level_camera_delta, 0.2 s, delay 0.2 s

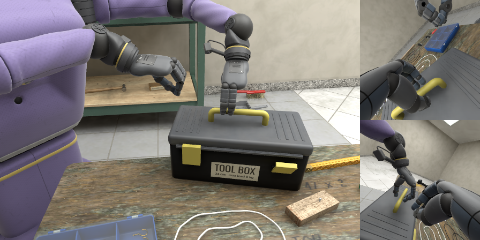R -18 250 570, 42 89 18, 88 -35 -31, 0, tips 16 36 104, 26 44 107, 7 44 107. L 113 318 601, -1 100 -1, 15 1 99, 25, tips 17 -19 106, 26 -59 107, 7 -59 107. Camera 509, -1 51 86, 100 3 0

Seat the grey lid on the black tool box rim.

R500500500t499501499i500497499m500500500 L501509500500500500490t500494500i500505500m500501500
